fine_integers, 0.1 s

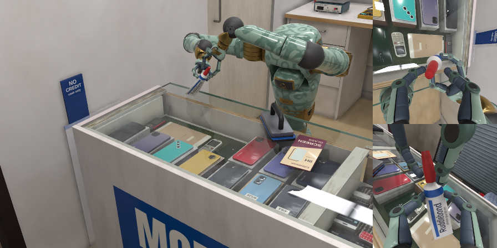R 439 -152 134, 79 54 -30, 62 -70 36, 21, tips 0 -16 95, 0 15 96. L 434 -134 162, 23 -45 -86, -9 -89 44, 25, tips 0 18 96, 0 -18 97. Camera 1450 636 652, -67 -57 -48, -63 77 -4
43873,-15185,13410,-21410,-11523,-17819,2092,0,-1642,9508,0,1540,9624,43358,-13363,16173,26515,-530,3343,2542,0,1846,9625,0,-1785,9662

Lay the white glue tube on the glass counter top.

43890,-15158,13411,-21412,-11527,-17815,608,0,1308,7623,0,-2392,6231,43196,-13443,16188,26745,-439,3803,2519,0,1869,9633,0,-1774,9666
